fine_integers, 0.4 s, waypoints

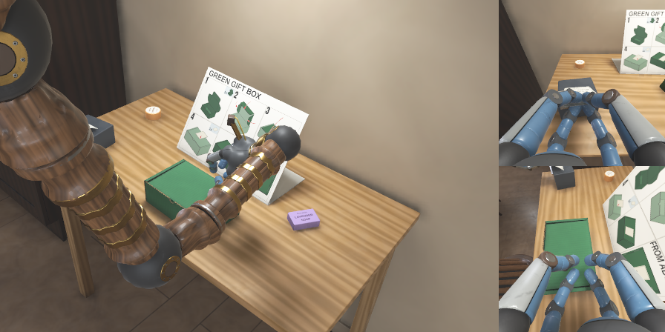R 678 -58 158, 8 70 -71, 63 -59 -51, 22, tips 0 -20 179, 21 0 179, 0 21 179, -21 0 179. L 552 493 127, 95 -2 -31, 20 -71 67, 3, tips 0 12 178, 12 1 177, 0 -11 177, -11 0 177. Base. Camera -106 -717 943, 65 47 -60, 62 -78 7
67810,-5793,15823,-22734,-7649,-4242,2171,0,-2049,17883,2074,-9,17869,-8,2082,17859,-2071,28,17897,55188,49254,12660,20658,8276,14805,316,0,1215,17760,1218,57,17722,28,-1062,17692,-1142,34,17694,0,0,0

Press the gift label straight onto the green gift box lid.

69508,-6703,15608,-23136,-7697,-4265,2137,0,-2016,17904,2166,-10,17893,-8,2072,17861,-2107,-50,17893,55162,43626,16865,20688,8192,14747,0,0,519,17335,500,-41,17305,-76,149,16881,-28,50,16984,7,2,-2
